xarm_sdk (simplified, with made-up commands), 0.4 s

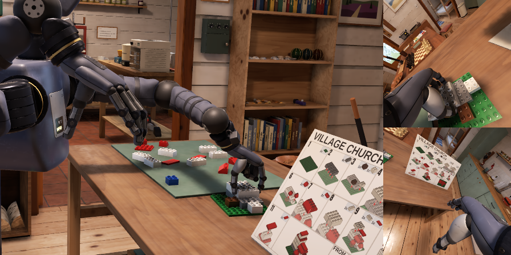R 329 -501 1109, 0 0 -100, 100 0 0, 96, tips 15 -12 123, 21 106 124, 4 106 125, -13 107 122, -28 104 102. L 634 75 847, 0 -1 -100, -95 -32 0, 39, tips 14 -8 124, 14 -80 125, 6 -45 63, -10 -43 56, -22 -42 51. Base. Camera 485 -1348 1295, -1 98 -19, 100 2 5
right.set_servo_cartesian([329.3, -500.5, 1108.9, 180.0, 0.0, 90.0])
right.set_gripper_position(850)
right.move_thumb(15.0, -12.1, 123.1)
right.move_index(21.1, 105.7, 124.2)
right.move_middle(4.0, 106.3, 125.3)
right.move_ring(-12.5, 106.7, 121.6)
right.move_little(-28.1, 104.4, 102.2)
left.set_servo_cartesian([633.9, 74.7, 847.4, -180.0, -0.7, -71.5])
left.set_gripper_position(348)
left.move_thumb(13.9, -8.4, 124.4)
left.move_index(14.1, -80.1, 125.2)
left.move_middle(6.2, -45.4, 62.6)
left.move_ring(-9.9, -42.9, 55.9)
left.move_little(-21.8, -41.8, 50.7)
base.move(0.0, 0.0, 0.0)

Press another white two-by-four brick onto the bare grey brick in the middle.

right.set_servo_cartesian([330.5, -500.5, 1108.5, 180.0, 0.0, 90.0])
left.set_servo_cartesian([633.1, 75.3, 828.5, -181.6, -0.2, -71.6])
left.set_gripper_position(208)
left.move_thumb(19.0, -56.3, 110.4)
left.move_index(21.4, -34.2, 108.3)
left.move_middle(6.3, -44.6, 63.1)
left.move_ring(-10.0, -43.1, 55.8)
left.move_little(-21.1, -41.0, 51.3)
base.move(-0.1, 0.0, 0.0)
